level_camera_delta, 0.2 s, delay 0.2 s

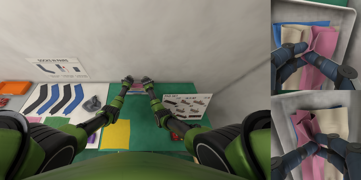R 105 852 593, 0 98 20, -4 20 -98, 0, tips 0 -6 141, 12 6 145, -12 5 145. L -63 851 606, -1 98 20, -3 -20 98, 0, tips 0 -8 141, 12 -20 145, -12 -17 146. Base. Head 0 58. Camera 1729, 0 85 53, 100 0 0

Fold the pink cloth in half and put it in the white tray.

R500527480494500500500t500512493i500488493m500487493 L500527481494500500500t500487492i500512496m500517493 B500500500
